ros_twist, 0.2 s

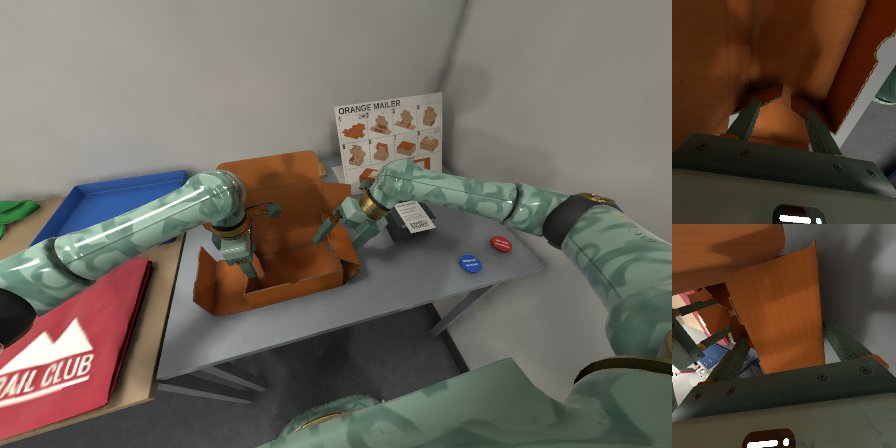R 461 -111 101, 0 61 -79, -1 -79 -61, 103. L 478 97 89, 2 1 -100, -100 2 -2, 63. Base. Head -16 49. Camera 148 -21 548, 63 -18 -76, -27 -96 0

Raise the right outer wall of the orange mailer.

right_twist: {linear: {x: 0.026, y: 0.080, z: 0.028}, angular: {x: -0.04, y: -0.03, z: -0.01}}
right_gripper: {position: 0.102}
left_twist: {linear: {x: 0.000, y: 0.000, z: 0.000}, angular: {x: 0.00, y: 0.00, z: 0.00}}
left_gripper: {position: 0.065}
cmd_vel: {linear: {x: 0.000, y: 0.000}, angular: {z: 0.00}}
head: {pan: 0.00, tilt: 0.00}
